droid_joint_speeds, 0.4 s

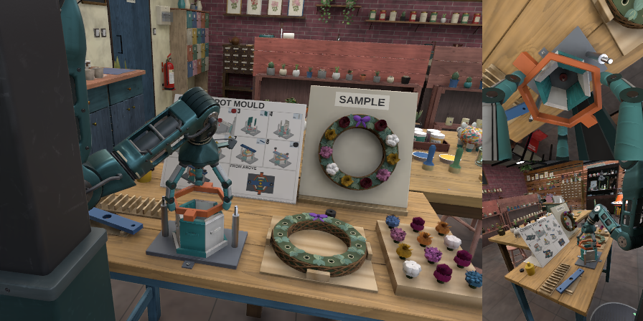R joints 47 -10 130 35 -97 130, 299 -141 134, 0 0 -100, -97 -26 0, 126, tips 0 -74 153, 61 35 153, -60 35 153. Torso joints 751. Base. Camera -412 -325 520, 92 11 -37, 14 -99 4

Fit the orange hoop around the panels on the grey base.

[0.00, -0.05, -0.05, -0.02, 0.09, -0.05, 0.25, 0.000, 0.000, 0.000, 0.000, -0.002, 0.001, -0.003, -0.002, 0.002, 0.000, 0.000, 0.000, 0.000]
